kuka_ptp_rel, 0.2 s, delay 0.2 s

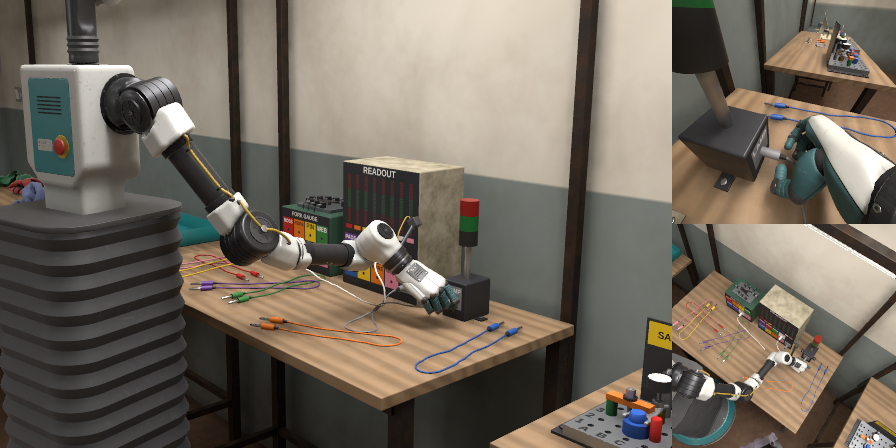R joints 13 32 62 -15 -58 120, 463 -622 883, 51 -14 -85, -28 -96 0, 13, tips 17 27 107, 17 67 108, 6 43 74, -10 40 66, -21 39 59. Torso joints 457. Base. Camera -1027 -1400 1435, 79 57 -21, 59 -81 0

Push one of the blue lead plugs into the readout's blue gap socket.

PTP_REL {A1 -8.61, A2 5.50, A3 12.23, A4 5.13, A5 -5.60, A6 3.12}
